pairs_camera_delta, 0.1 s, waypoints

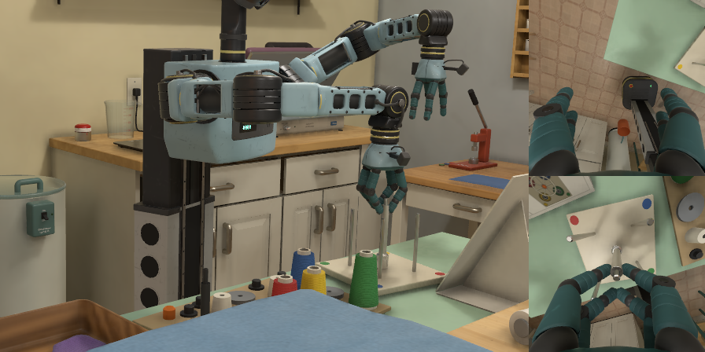R 246 62 1701, -3 98 19, -92 4 -38, 9, tips 18 -13 130, 19 13 131, -19 5 128, -19 -5 128. L 411 -159 2016, -3 98 19, -49 15 -86, 112, tips 19 66 131, 19 -66 131, -19 -66 131, -19 66 131. Base. Camera 524, 3 -98 -19

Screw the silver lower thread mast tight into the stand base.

R: position x=+12 y=+0 z=+0 rotation rx=-0.8 ry=+35.5 rz=+6.6 grip=-9 thumb thumb_x=+0 thumb_y=+9 thumb_z=-3 index index_x=+0 index_y=-15 index_z=-7 middle middle_x=+0 middle_y=-6 middle_z=-3 ring ring_x=+0 ring_y=+6 ring_z=-3 | L: position x=+0 y=+0 z=-1 rotation rx=+0.0 ry=+0.1 rz=-0.1 | base forward=+0 left=+1 turn_left=+0.0
